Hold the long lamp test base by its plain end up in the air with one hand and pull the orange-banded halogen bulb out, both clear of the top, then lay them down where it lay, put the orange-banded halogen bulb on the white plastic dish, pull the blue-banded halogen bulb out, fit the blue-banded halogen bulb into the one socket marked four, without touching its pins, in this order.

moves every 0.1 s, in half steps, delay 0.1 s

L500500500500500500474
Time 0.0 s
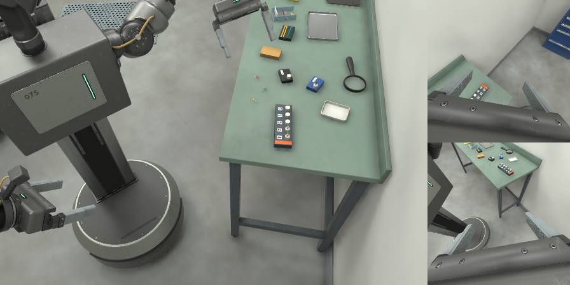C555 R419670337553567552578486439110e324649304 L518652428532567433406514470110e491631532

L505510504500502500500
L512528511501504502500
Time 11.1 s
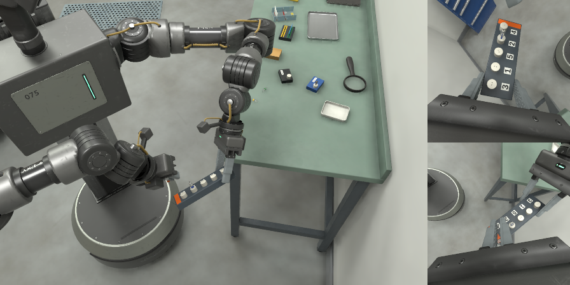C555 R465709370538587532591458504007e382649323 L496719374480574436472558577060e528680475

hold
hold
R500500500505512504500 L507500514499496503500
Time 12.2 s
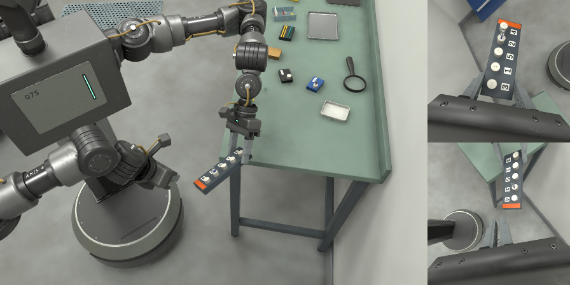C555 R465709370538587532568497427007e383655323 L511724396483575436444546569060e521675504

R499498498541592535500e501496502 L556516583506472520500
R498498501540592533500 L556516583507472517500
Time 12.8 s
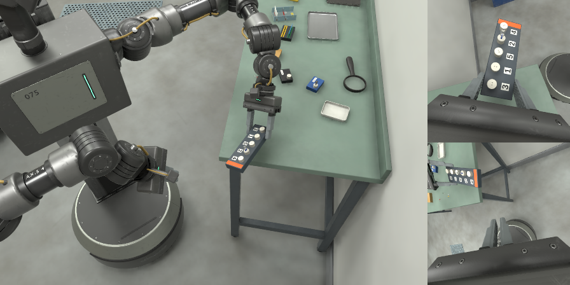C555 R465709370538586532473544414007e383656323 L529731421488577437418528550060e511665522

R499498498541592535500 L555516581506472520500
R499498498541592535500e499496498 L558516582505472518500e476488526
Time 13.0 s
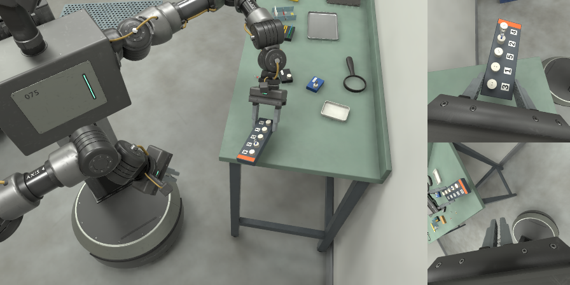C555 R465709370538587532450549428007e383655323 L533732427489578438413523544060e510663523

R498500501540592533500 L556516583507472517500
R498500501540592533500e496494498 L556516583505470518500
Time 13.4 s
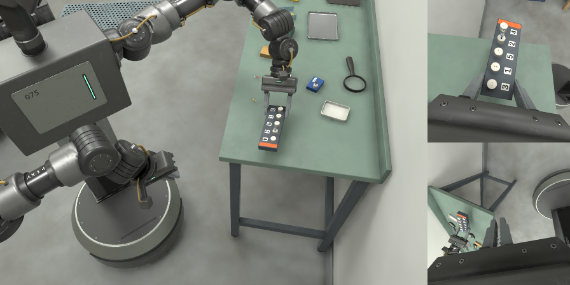C555 R465709370538587532409541498007e383655323 L546736446491580440403507524060e506661528

R499500498540590533500e500500500 L535538551503482512500
R499500498536580531500 L519546528502490506500
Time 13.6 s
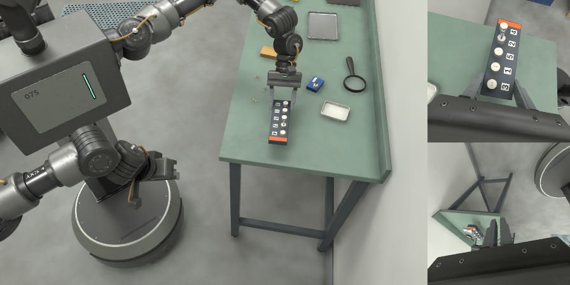C555 R465709370539586532410528533007e383655323 L551740452492581441401502516060e506661527

R498500501530566526500e500502500 L508546512
R498498501522552519500e497492499 L499536503
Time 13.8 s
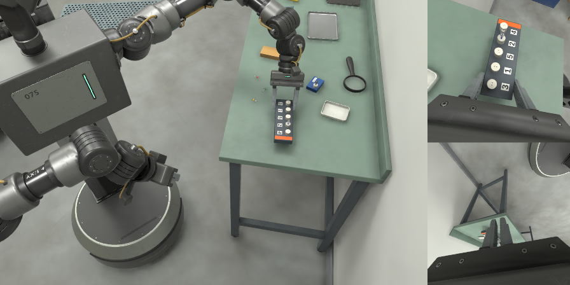C555 R465709370538587533420513559007e383656323 L552745455492581442401499513060e507662526

R497498499516538513500 L497524499499500498520
R497498499510520508500 L496510498
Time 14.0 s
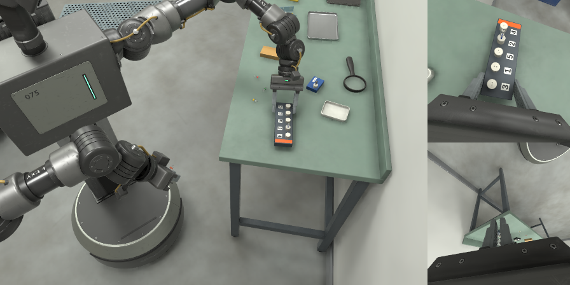C555 R465709370538587532431504572007e383655323 L552749455492581442401500514060e508663526

hold
hold
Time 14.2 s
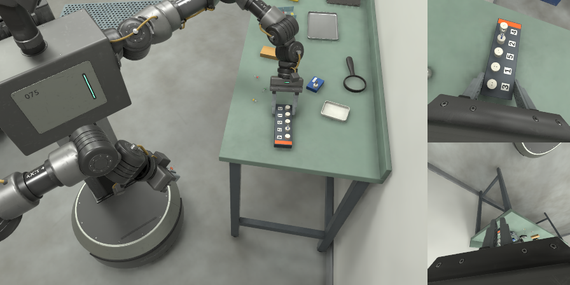C555 R465709370538586533435500576007e383655323 L552750455493581442401500513060e508663526

L499500498
L499500498500500500500
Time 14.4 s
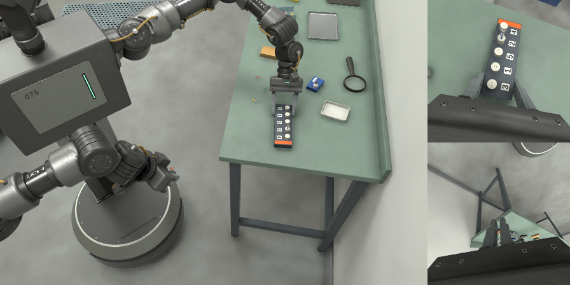C555 R465709370538587533435500576007e383655323 L552750455492581441401500513060e508663526

hold
hold
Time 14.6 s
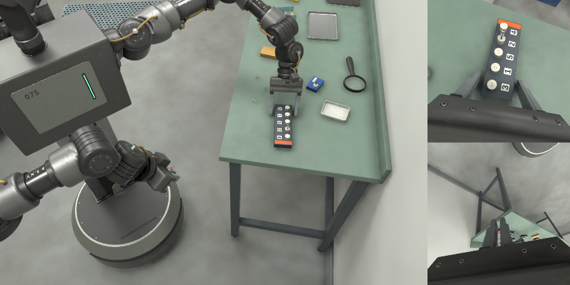C555 R465709370538586533435500576007e383655323 L552750455492581441401500513080e508663526

hold
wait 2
R502518506503500498500 L498476501
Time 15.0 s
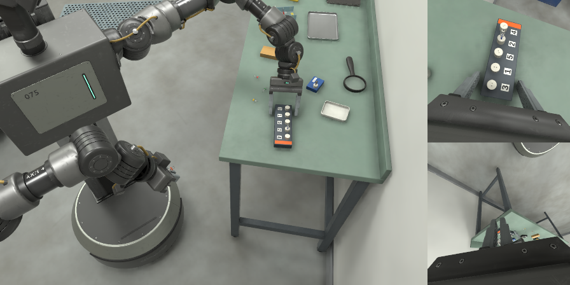C555 R465709370538586533435500576007e383655323 L552750455492581441401500513080e508663526

R506538513505500497500 L496450498500500500460
R509560520509498496500 L483430485499504503460
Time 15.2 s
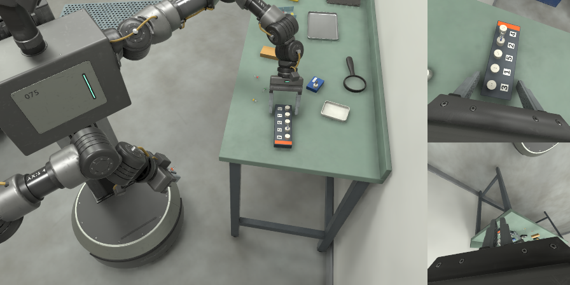C555 R465711371539586534435500576007e383656322 L552747455492581441401500513080e508663526

R512574525511496495500e504564495 L465428466498508504460
R515586529513496494500 L442444443496514505460e498500504
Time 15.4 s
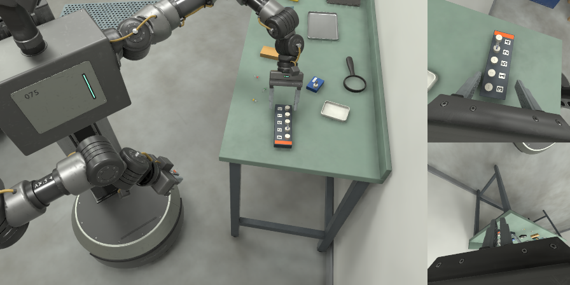C555 R467720374540584538434497575007e384665322 L549738452490580441401499516060e506660528

R516590530513498494500 L424468428496520505466e506510498
R516586530513498494500 L414482420495522506500e513516487
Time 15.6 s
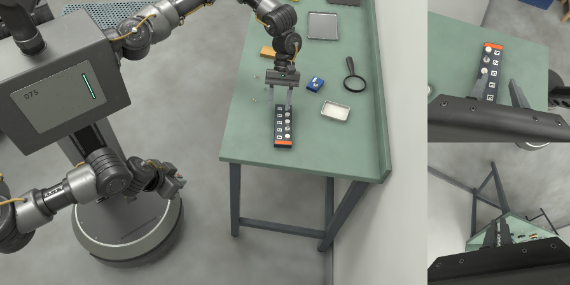C555 R468726376541582541433496574007e384669322 L544735447487579441402498520038e506660528

R514578527511496495500 L412486420495522506500
R510558518509498496500 L413482419493522507500
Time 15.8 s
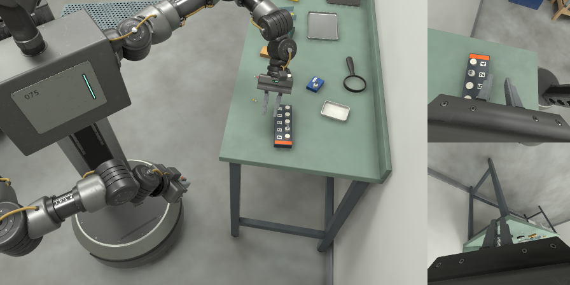C555 R470737380542578546432494573007e385681323 L533733436479578441404497529026e508663526

R506540513505498497500 L412484420493522507500
R503520508503500498500 L412484420493522507500
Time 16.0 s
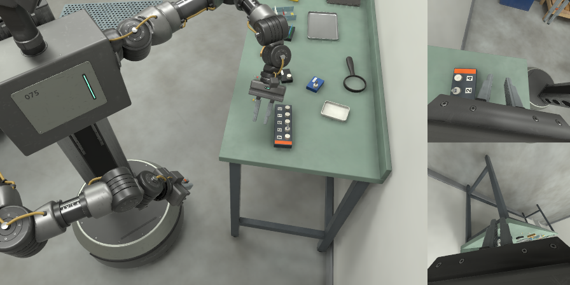C555 R471741381542577548431493572007e385685324 L524731428473576441407495536026e510664523

R501508504 L412484420492522506500
R500502500 L414484420493522505500
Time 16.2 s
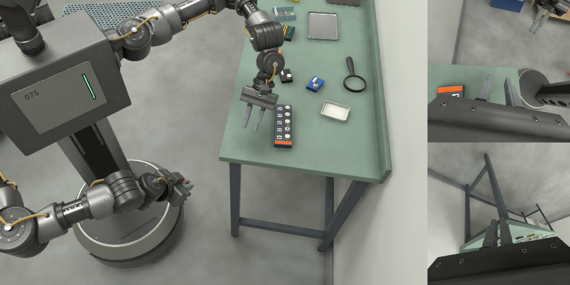C555 R471742382543576548431492572007e385686324 L515730420467574441410494544026e513667519

L414486420495522506500
L417486424495520506500
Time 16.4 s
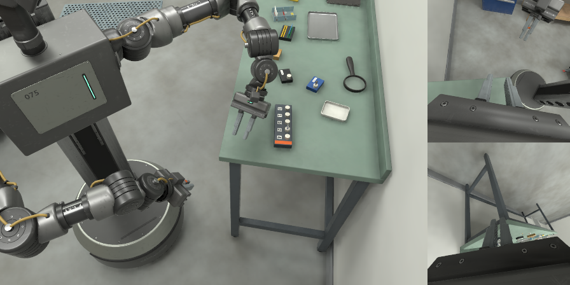C555 R471743382543576548432492572007e385686324 L506728412461572443414494551026e517671513

L419488427495520506500
L420488429495520506500
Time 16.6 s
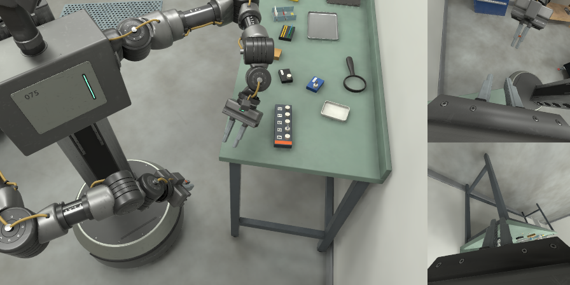C555 R471743382543576548432492572007e385686324 L500727406457571444417493555026e518673509

L423490429495518506500e530530419
L424492431495516506500e524526421
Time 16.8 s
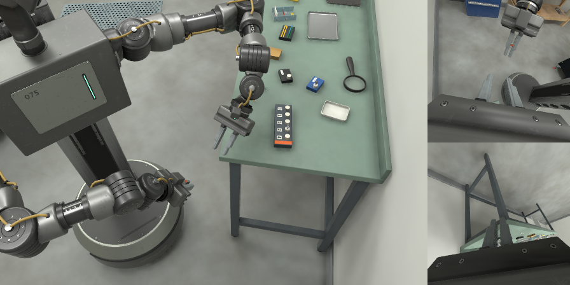C555 R471743382543576548432492572007e385686324 L490726398451568446422492562026e523678498

L428494433493516505500
L430498439495516503500
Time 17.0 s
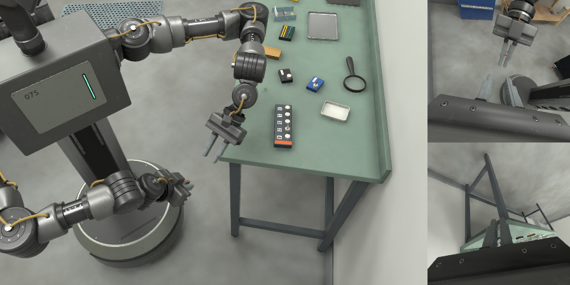C555 R471743382543576548432492572007e385686324 L485725392447567447425492565026e524679494

L436502442495514503500
L450508454
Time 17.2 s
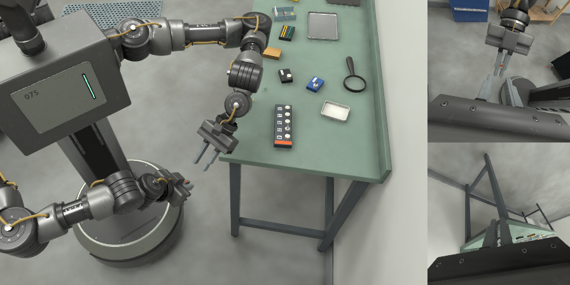C555 R471743382543576548432492572007e385686324 L476726385443565450429492570026e526684481

L464512469498504501500
L480508485498502501500
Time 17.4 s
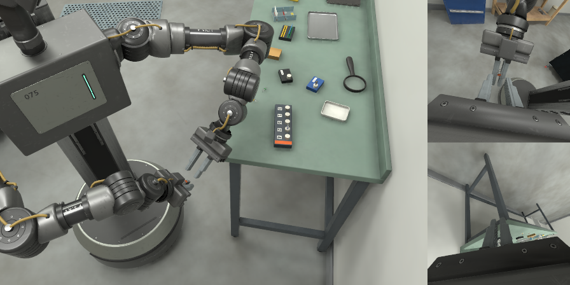C555 R471743382543576548432492572007e385686324 L473727382442564450430492571026e527685478

L491504494
hold
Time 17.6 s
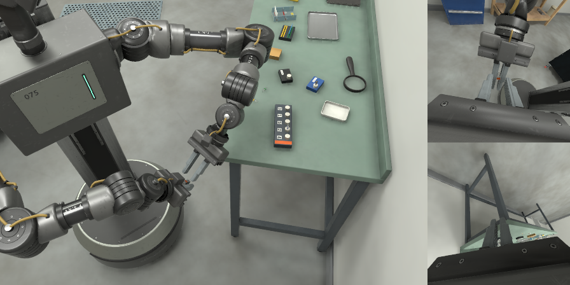C555 R471743382543576548432492572007e385686324 L471727380441564450431492572026e527687476

hold
hold
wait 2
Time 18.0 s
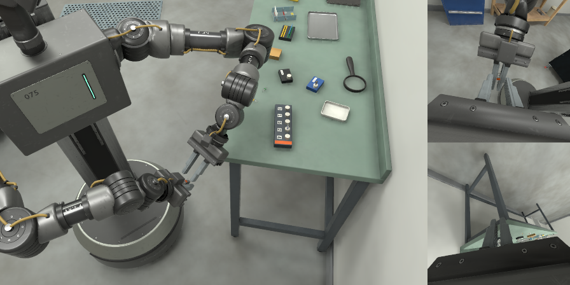C555 R471743382543576548432492572007e385686324 L471727380441564450431492572026e527687475

L500500500
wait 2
L491506494500502500492
L485512488
L481516486
